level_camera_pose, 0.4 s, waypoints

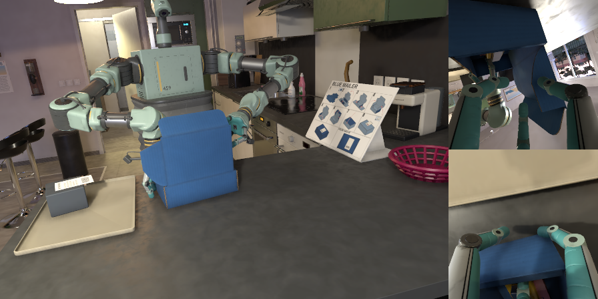R -262 431 977, -5 100 -6, 42 7 90, 55, tips 0 -35 147, 31 18 147, -31 18 147. L -29 299 1042, -51 36 -78, 86 16 -48, 55, tips 0 36 147, 31 -18 146, -31 -18 147. Base. Camera 451, -3 30 95, 100 9 0
R435608494495600494542507590055t500500500i500500500m500500500 L493575510449536422586516452055t500500500i500500500m500500500 B500500500

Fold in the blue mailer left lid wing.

R433595494492600494542508590063m492503502 L494577520455557431588514454056t500499500
